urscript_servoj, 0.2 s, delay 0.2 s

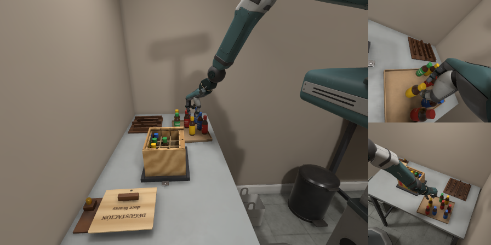R joints -44 60 92 -9 0, 496 449 924, 0 0 -100, 71 70 0, 14, tips 15 26 124, 15 67 126, 6 44 74. Torso joints 810. Base. Camera -320 537 1254, 91 -5 -42, -6 -100 -1
servoj([-0.7757, 1.0553, 1.5982, -0.1557, -0.0004])
rq_move(217)
set_thumb([0.015, 0.026, 0.124])
set_index([0.015, 0.067, 0.126])
set_middle([0.006, 0.044, 0.074])
set_torso([0.810])
set_base([0.000, 0.000, 0.0000])

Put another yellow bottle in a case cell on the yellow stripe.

servoj([-0.7797, 1.0985, 1.5686, -0.1705, 0.0024])
rq_move(242)
set_thumb([0.015, 0.031, 0.124])
set_index([0.016, 0.059, 0.125])
